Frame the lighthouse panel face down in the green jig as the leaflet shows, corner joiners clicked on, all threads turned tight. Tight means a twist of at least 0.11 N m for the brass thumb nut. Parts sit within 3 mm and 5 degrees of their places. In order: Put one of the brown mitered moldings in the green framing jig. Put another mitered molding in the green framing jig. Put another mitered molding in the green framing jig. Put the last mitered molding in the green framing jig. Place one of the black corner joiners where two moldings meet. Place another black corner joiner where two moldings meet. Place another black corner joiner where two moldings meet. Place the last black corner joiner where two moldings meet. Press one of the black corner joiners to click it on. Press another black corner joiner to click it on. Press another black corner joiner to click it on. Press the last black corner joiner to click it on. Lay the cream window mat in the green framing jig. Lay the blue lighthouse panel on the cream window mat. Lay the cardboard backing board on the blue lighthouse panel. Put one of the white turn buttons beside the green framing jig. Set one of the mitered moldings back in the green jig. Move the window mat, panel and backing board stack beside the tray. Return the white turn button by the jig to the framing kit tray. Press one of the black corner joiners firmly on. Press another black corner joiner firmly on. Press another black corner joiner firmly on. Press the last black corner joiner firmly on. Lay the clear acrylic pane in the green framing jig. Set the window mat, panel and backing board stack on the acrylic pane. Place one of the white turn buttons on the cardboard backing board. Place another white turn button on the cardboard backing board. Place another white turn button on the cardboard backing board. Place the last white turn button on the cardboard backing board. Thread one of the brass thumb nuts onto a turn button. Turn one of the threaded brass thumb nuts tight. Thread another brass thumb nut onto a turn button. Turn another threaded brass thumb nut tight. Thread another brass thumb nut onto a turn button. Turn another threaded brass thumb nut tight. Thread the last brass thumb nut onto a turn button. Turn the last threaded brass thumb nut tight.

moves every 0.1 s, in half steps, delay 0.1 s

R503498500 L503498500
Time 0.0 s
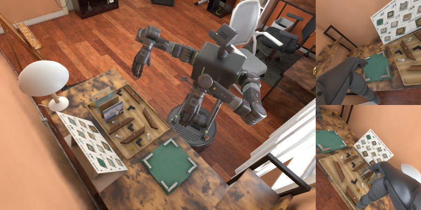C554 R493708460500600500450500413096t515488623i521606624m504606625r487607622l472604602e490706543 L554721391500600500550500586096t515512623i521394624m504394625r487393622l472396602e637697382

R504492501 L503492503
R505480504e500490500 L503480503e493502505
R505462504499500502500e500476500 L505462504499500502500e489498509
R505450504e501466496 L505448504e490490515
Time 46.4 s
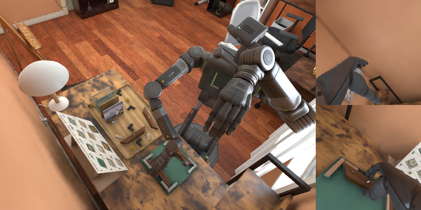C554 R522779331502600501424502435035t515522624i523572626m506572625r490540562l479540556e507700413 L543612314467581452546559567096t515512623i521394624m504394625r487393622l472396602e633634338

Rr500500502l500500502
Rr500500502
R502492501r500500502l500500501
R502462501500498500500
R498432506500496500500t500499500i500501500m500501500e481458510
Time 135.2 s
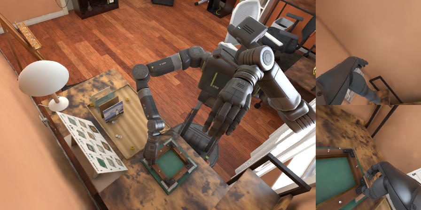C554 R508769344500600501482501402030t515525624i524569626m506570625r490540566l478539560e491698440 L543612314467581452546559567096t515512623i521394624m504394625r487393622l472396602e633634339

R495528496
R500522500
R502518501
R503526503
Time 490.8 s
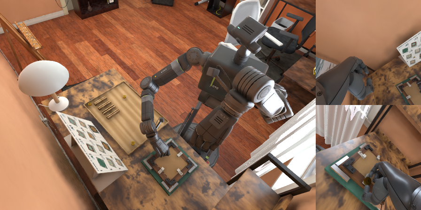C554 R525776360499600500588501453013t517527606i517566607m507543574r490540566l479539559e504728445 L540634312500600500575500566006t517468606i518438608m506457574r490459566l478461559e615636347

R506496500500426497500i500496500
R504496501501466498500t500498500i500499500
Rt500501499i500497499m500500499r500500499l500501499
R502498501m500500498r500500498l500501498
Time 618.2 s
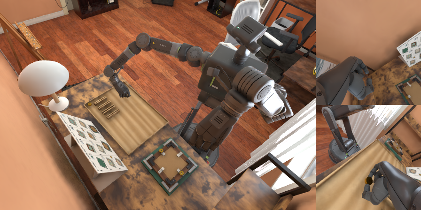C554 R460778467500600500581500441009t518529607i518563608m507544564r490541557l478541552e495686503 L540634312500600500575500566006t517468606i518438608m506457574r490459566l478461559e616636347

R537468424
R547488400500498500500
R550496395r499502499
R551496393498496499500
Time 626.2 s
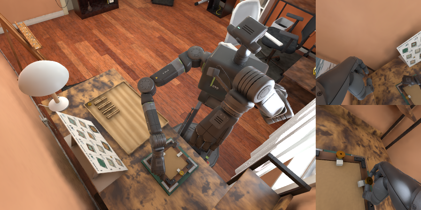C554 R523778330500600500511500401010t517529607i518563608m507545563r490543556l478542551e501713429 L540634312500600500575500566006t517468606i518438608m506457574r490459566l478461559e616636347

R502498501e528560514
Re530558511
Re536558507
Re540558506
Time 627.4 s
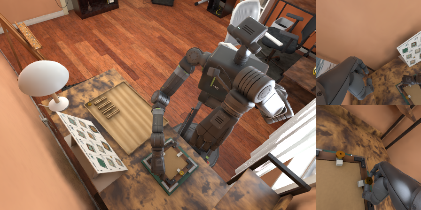C554 R523777330500600500512500401010t518529607i518563608m507545563r490543556l478542551e522739431 L541634312500600500575500566006t517468606i518438608m506457574r490459566l478461559e615636347

Rt501504498i501495497
Rt500501499i500498499
Rt500499500i500501500
R502498501t500498500
Rt500498500i500501500
Rt500497500i500502500
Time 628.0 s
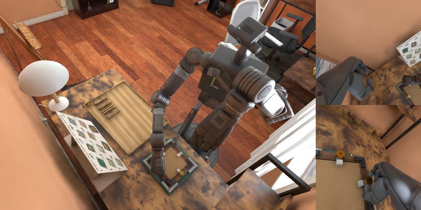C554 R523778330500600500511500401013t518527607i518565608m507545563r490543556l478542551e522739431 L541634312500600500575500566006t517468606i518438608m506457574r490459566l478461559e616636347

Rt499496500i499503500
Rt500498500
Ri500502500m500499505r500499502l500500502
R502490501m500498507r500498506l501498505
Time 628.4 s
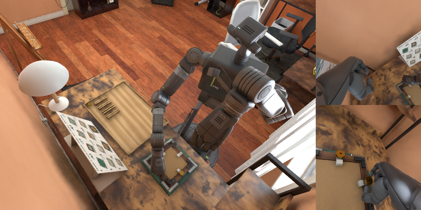C554 R523778330500600500511500401017t517524607i517569608m507544564r490543556l478542551e522739431 L541634312500600500575500566006t517468606i518438608m506457574r490459566l478461559e615636347

R502484501500496500500m500498507r500499504l500499503
R502486501500462500500m500500506r501497504l501498505
R503492500500422500500t500502500i500498500m500501505r500499506l501499505
R501496498500396500500t500506500i500495500
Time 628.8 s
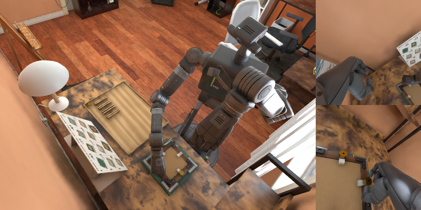C554 R523776331500600501536501407016t518525607i517569608m507543573r490539563l479539558e519735428 L541634312500600500575500566006t517468606i518438608m506457574r490459566l478461559e615636347

R503496497500390500500i501495500l500500502
R504496498498418499500i500499500
R504494501498460499500t500500499i500500499
Rt500500498i501496498m500500499r500500499l500500499
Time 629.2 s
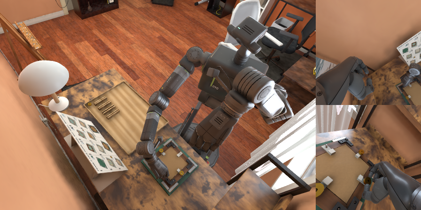C554 R523776330500600500580500439011t518529607i517566608m507544574r490540566l479539560e519725417 L541634312500600500575500566006t517468606i518438608m506457574r490459566l478461559e616636347

Rt500504497i501491496m500500497r500500497l500500497
R502498501t500506497l501500497
Rt500504498m500500497r500500497
R500500500500514500500t501507498i502491497m500500497r500500497l501501498
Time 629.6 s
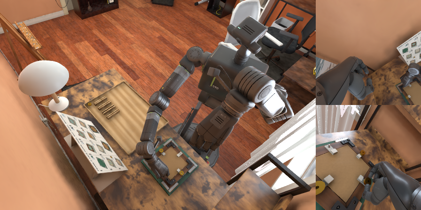C554 R523775330500600500580500440010t517529606i518564607m507544571r490540563l479539557e519725417 L541634312500600500575500566006t517468606i518438608m506457574r490459566l478461559e616636347

R499500502500552500500m500500497l501500498
R499500504500590500500t500508497i502490496m500500497r500500497l500500498
R499502504500606500500t500509496m500500497l500500498e506562572
R500502506500612500500i501489495m500500497r500501497l500500498
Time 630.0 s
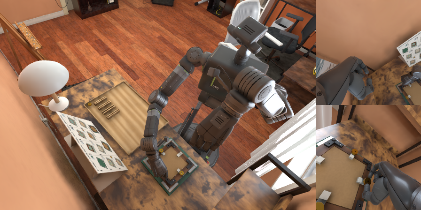C554 R523775330500600501550501413010t518529606i518564608m507544568r490540560l479540555e517730424 L541634312500600500575500566006t517468606i518438608m506457574r490459566l478461559e615636347

R500502506500612500500t501510496m500500497l500501498
R502502504499612502500r500501498l500501498
R502502504499614502500m500501498r500501498
R502502504500616500500e566524473
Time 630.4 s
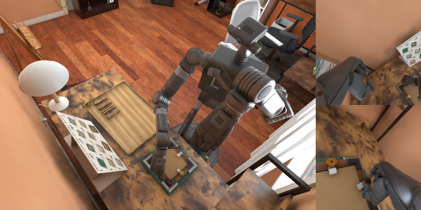C554 R523775331500600501467501406010t518529606i518564608m507544564r490541557l478541552e527743431 L541634312500600500575500566006t517468606i518438608m506457574r490459566l478461559e615636348

R502502504500616500500e562508456
R502502504500616500500r500501499l500501499
R502502504500614500500e559480429
R503502503502606501500t500507497i502492496e532460427
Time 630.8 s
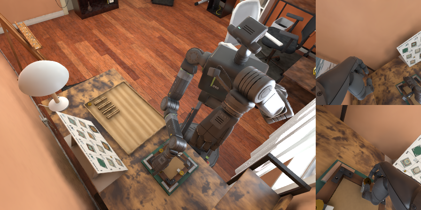C554 R523775331501600500414501448010t518529606i518564608m507545563r490542556l478541551e537743423 L541634312500600500575500566006t517468606i518438608m506457574r490459566l478461559e615636347

R503504503500568503500t500502499i500497499l500499501e505462449
R500504503500518503500t500499500i500501500r500499501e483480486
R499504502500458500500t500498500e452500530
R499504502501414498500t500497500i500502500
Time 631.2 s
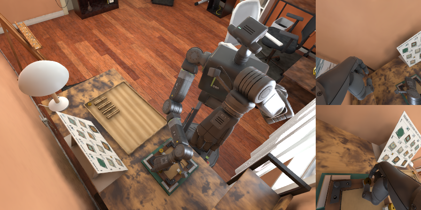C554 R523775331499600500402499480011t518529606i518565608m507545563r490542556l478541552e539737414 L541634312500600500575500566006t517468606i518438608m506457574r490459566l478461559e615636347

R499500502500392500500t500497501i500503500
R499496502500386500500t500496501i500503500
R500496500499386502500t500498500
R501496498497386500500m500499504r500499502l501499502
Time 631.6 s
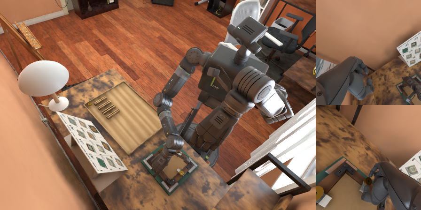C554 R523776331499600501447501415017t518524607i518568608m507545563r490541557l478541552e522738429 L541634312500600500575500566006t517468606i518438608m506457574r490459566l478461559e615636347

R501494498498390499500i499501500m500498507r500499506l501499504
R501494498498394499500t499500500m500499507l501499503
R501496498498396499500m500500506
R501496498498398499500i500499500m499501505r500500504l500500504
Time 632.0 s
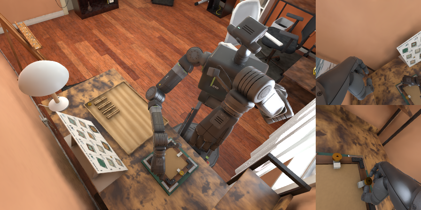C554 R523777331499600502519502402017t517524606i517569608m507543571r490540562l479539555e512730431 L540634312500600500575500566006t517468606i518438608m506457574r490459566l478461559e615636347

R503494497498400499500t501505500i501495500
R505494497498400499500m500500501l500500503
R505494497497416497500t500504500i500495500
R506494500497452497500t500502500i500500499
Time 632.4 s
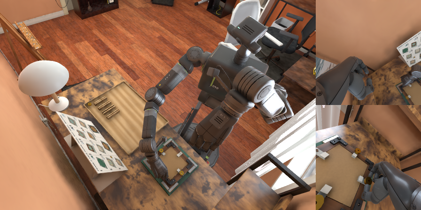C554 R523776330499600501571501429011t518528606i518565608m506544574r490540566l479539559e512724423 L540634312500600500575500566006t517468606i518438608m506457574r490459566l478461559e616636347

Rt499501499i500497498
Rt500505497i501493497m500500497r500500497l500500498
Rt500509496i502490496l501500497
Rm500500497r500500497
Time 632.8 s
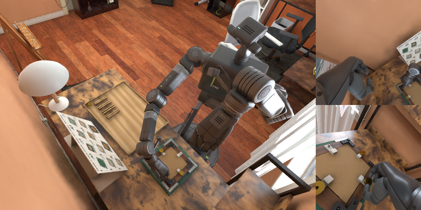C554 R523776330501600500580499440010t518528606i518564607m506543572r491540564l478539558e514721418 L541634312500600500575500566006t517468606i518438608m506457574r490459566l478461559e616636347

Rt501511496i502489496m500500497r500500497l501501498
R502500501t501511495m500500497l500500498
R500502503m500500497r500500497l500500498
R500502503502500501500m500500497l500500498
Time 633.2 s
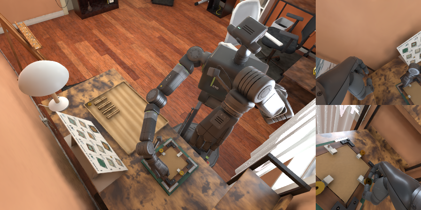C554 R523776330500600500580499439010t518529607i518563608m506544568r491540560l479540555e514721418 L541634312500600500575500566006t517468606i518438608m506457574r490459566l478461559e616636347

Rm500500497r499500497l500501498
hold
Rm500501497r500501498l500501498
R500502503500504500500
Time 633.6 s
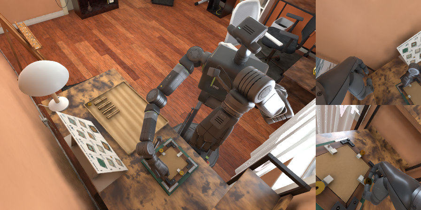C554 R523776330500600500580500439010t518529607i518564608m506544564r490540558l478541552e514721417 L541634312500600500575500566006t517468606i518438608m506457574r490459566l478461559e616636347

R500502503500536500500
R499502502500572500500m500501499r499501499l500501499
R499502504500594500500
R499502504500598500500
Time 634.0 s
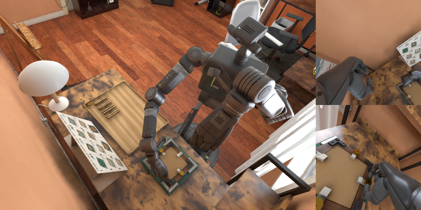C554 R523776330500600500550500413010t518529607i518564608m506545563r490541556l478542551e511726427 L541634312500600500575500566006t517468606i518438608m506457574r490459566l478461559e616636347

R499502504500598500500r500502499
R500502506500596500500e521540524
R500502506500600500500
R502502504500606500500
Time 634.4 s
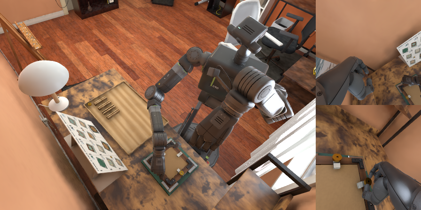C554 R523776330500600500494500400010t517529607i518564608m506545562r490543555l478542551e512730432 L541634312500600500575500566006t517468606i518438608m506457574r490459566l478461559e615636347

R502502504500612500500
R502502504502614501500
R502502504502614501500e576514437
R503502505502616501500
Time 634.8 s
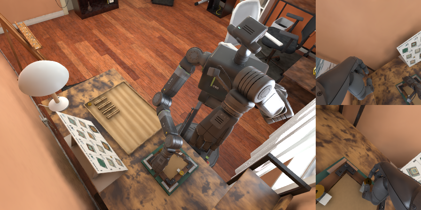C554 R523776331501600500428500431010t518529607i518564608m506545562r490543555l478542551e524738427 L541634312500600500575500566006t517468606i518438608m506457574r490459566l478461559e615636347

R503502505502610501500t501508496i501492497
R503502505502572501500t500503499i500497499
R502502504502530501500t500499500i500501500
R502502504t500498500i500501500
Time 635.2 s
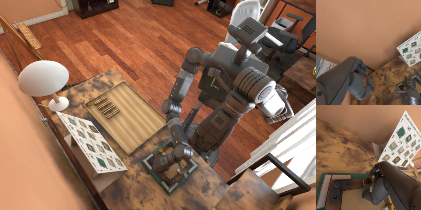C554 R523776331500600500401500485011t517529607i518564608m506545562r490543555l478542551e538737414 L541634312500600500575500566006t517468606i518438608m506457574r490459566l478461559e615636348

Rt500497500i500502500
Rt500497500i500502500
Rt500497500i500503500
hold
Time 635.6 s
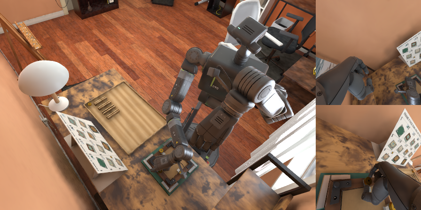C554 R523776331500600500401500486016t518525607i518567608m506545562r490543555l478542551e539737413 L541634312500600500575500566006t517468606i518438608m506457574r490459566l478461559e615636347

R500498500500494500500m500499504r500498504l500499503
R500498500500458500500t499500500i499501500m500498507r500499503
R497498500500416500500m500498507r500498506l501498506e435512560
R497498503499392502500m500500506r500499504l500499503
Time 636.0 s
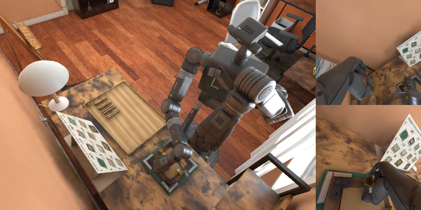C554 R523776331500600501409500459017t517524607i517569608m506543569r490541560l478540555e533739419 L541634312500600500575500566006t517468606i518438608m506457574r490459566l478461559e615636347

R499496502498388499500m500500505l500500503
R502496501498386499500r500500502l500500502
R501496498498384499500r500500502e424466545
R501496498497388500500r500500502
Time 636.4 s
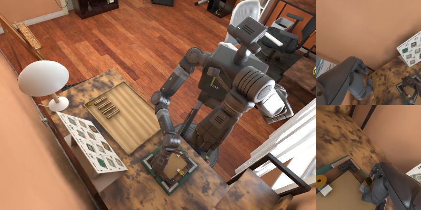C554 R523777331500600501454501411017t517524607i517569608m506543574r490541563l478540558e522738429 L541634312500600500575500566006t517468606i518438608m506457574r490459566l478461559e615636347

R498496499498394499500r500500502l501500501
R501496498498400499500r500500502
R501494498498402499500
R501496498498404499500t501505500i501495500l500499501
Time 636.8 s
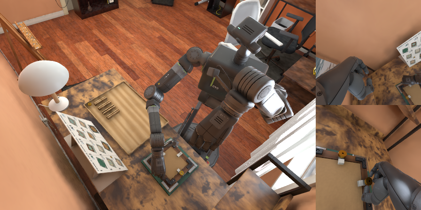C554 R523777330499600501533501406017t517524607i517569608m506543574r490540566l479540559e510727430 L540634312500600500575500566006t517468606i518438608m506457574r490459566l478461559e615636347

R503496497498404499500
R505496497498410499500i501495500
R506494500498444499500t500501500i500500499
R504494501498476499500t499502498i500496498r500500499l500500499
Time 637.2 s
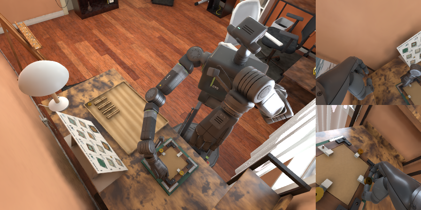C554 R523777330500600500577500436011t518528607i518565608m506543574r490540566l478539560e513722420 L540634312500600500575500566006t517468606i518438608m506457574r490459566l478461559e615636347

Rt500506496i501492496m500500497r500500497l501500497
Rt500508496i501491496
Rt500504498i501495498m500500497r500500497l501501497
Rt500502499i501497499m500500497r500500497l501501497
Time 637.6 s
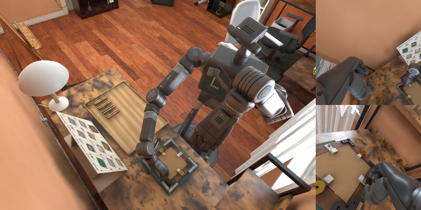C554 R523776330501600500580499440010t518528606i518564607m507543571r490540563l479539557e514721418 L541634312500600500575500566006t517468606i518438608m506457574r490459566l478461559e616636347

Ri501496499m500500497
Rm500500497r500500497l500500498
Rm500500497l500500498
R502496501502500501500m500500497r500501497l500500498
